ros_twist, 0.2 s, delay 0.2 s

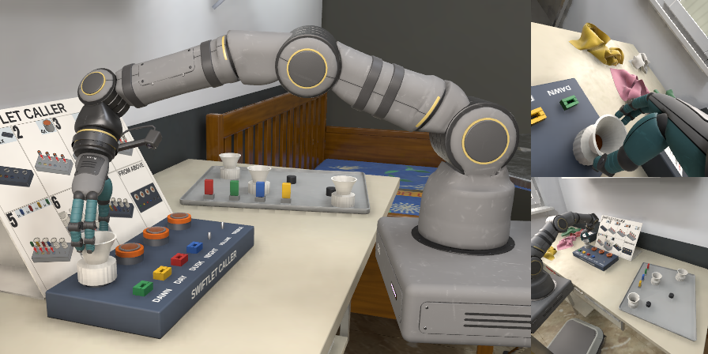R 599 89 111, 1 0 -100, 1 100 0, 58, tips 13 4 105, 20 75 106, 5 74 105. Base. Camera 314 853 395, 5 -97 -24, -100 -6 1

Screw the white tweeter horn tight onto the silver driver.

twist: {linear: {x: 0.002, y: 0.004, z: 0.000}, angular: {x: 0.03, y: 0.01, z: 0.01}}
gripper: {position: 0.055}
thumb: {thumb_x: 0.002, thumb_y: 0.014, thumb_z: 0.000}
index: {index_x: 0.000, index_y: 0.012, index_z: 0.000}
middle: {middle_x: 0.000, middle_y: 0.011, middle_z: 0.001}
cmd_vel: {linear: {x: 0.000, y: 0.000}, angular: {z: 0.00}}
